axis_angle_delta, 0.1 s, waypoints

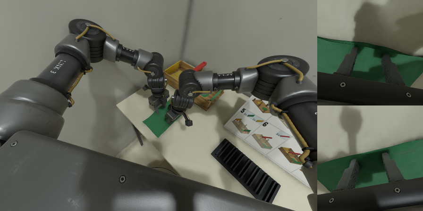R 444 25 15, 7 13 -99, -85 53 1, 47. L 492 104 16, -7 -12 -99, 86 -52 0, 48. Head 15 55. Camera 119 18 593, 56 15 -82, 26 -97 0

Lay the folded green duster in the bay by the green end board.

right position: 0.1 0.2 -0.2; rotation: 0.62 0.12 -0.78 0.4; gripper: 3.3
left position: 0.1 0.2 -0.2; rotation: 0.58 0.39 -0.71 0.5; gripper: 3.8
head: -0.3 0.0
